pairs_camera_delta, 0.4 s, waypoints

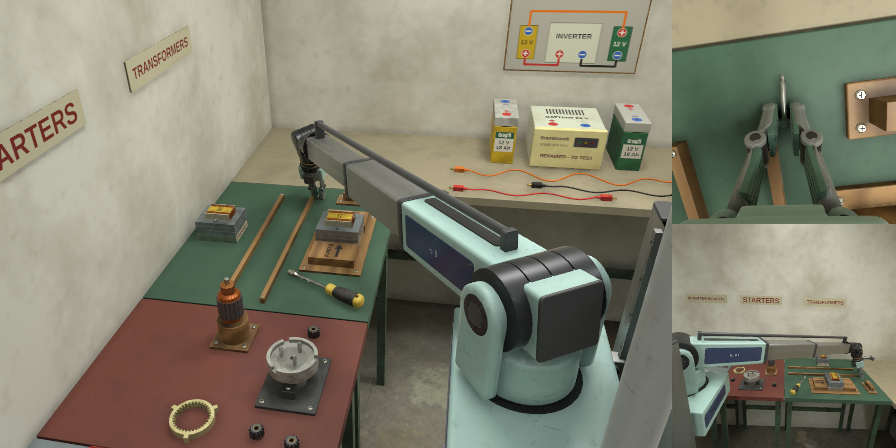R -54 -93 1853, 12 64 76, 96 13 -26, 12. Base. Camera 890, -3 -86 -51

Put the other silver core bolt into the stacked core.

position x=-1 y=-20 z=-12 grip=-12 | base forward=+0 left=+0 turn_left=+0.0
